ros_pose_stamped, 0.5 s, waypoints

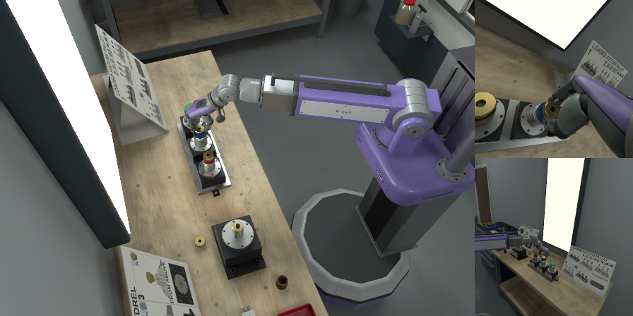R 668 -241 1007, 0 1 -100, 91 -41 -1, 28, tips 15 25 121, 24 68 122, 6 69 122, -8 29 71, -16 30 61. Base. Camera 767 657 2092, -15 -56 -82, -97 26 0
pose: {position: {x: 0.6675, y: -0.2411, z: 1.0073}, orientation: {x: -0.840, y: -0.543, z: 0.000, w: 0.005}}
gripper: {position: 0.0279}
thumb: {thumb_x: 0.0151, thumb_y: 0.0255, thumb_z: 0.1210}
index: {index_x: 0.0237, index_y: 0.0681, index_z: 0.1223}
middle: {middle_x: 0.0061, middle_y: 0.0685, middle_z: 0.1221}
ring: {ring_x: -0.0085, ring_y: 0.0294, ring_z: 0.0713}
little: {little_x: -0.0161, little_y: 0.0304, little_z: 0.0611}
base: {forward: 0.0000, left: 0.0000, turn_left: 0.000}

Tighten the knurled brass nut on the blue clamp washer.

pose: {position: {x: 0.6671, y: -0.2431, z: 1.0067}, orientation: {x: -1.000, y: 0.015, z: 0.000, w: 0.001}}
gripper: {position: 0.0138}
thumb: {thumb_x: 0.0165, thumb_y: 0.0438, thumb_z: 0.1158}
index: {index_x: 0.0221, index_y: 0.0589, index_z: 0.1207}
middle: {middle_x: 0.0063, middle_y: 0.0593, middle_z: 0.1193}
ring: {ring_x: -0.0083, ring_y: 0.0285, ring_z: 0.0642}
little: {little_x: -0.0164, little_y: 0.0312, little_z: 0.0573}
base: {forward: -0.0001, left: 0.0002, turn_left: 0.000}
